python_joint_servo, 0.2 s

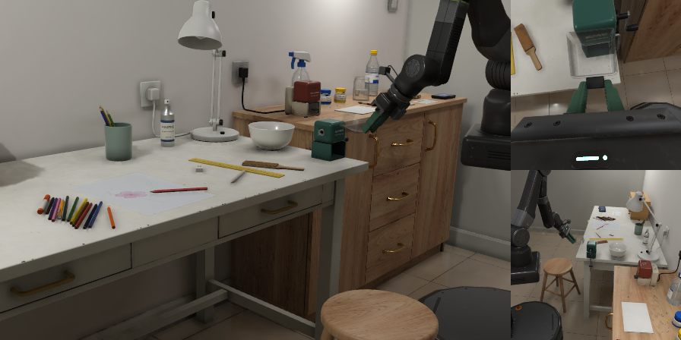R joints -45 41 127 -107 33 -11, 416 218 865, 60 -14 -79, -33 -94 -8, 27. Torso joints 454. Camera -15 1974 1185, 40 -88 -25, -91 -42 3
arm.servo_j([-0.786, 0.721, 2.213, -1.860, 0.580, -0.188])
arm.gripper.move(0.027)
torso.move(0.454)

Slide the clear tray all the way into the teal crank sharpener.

arm.servo_j([-0.751, 0.776, 2.192, -1.815, 0.504, -0.292])
arm.gripper.move(0.000)
